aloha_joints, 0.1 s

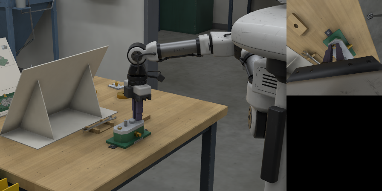R joints 48 110 -97 97 -71 81 147, 766 5 69, 0 0 -100, -98 20 0, 12. Torso joints 596. Base. Camera -402 1027 683, 70 -63 -33, -67 -74 0
[0.839, 1.912, -1.685, 1.688, -1.239, 1.422, 2.572, 0.11, 0.596, 0.000, 0.000, 0.000]

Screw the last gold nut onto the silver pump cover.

[0.840, 1.912, -1.685, 1.688, -1.240, 1.421, 2.570, 0.24, 0.596, 0.000, 0.000, 0.000]
